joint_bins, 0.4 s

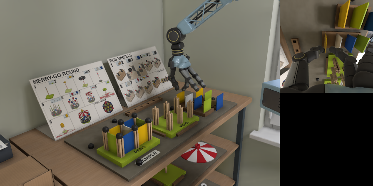R joints 14 62 39 83 -44 57 -164, 804 122 124, -8 -4 -100, -92 -38 9, 18, tips 0 -22 176, 30 125 157, 0 19 178, -30 124 158. Torso joints 619. Camera -377 848 627, 86 -36 -36, -40 -91 -5

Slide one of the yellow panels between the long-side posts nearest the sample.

126 136 124 126 125 122 130 12 128 133 128 128 128 128 128 124 128 128 128 128 128
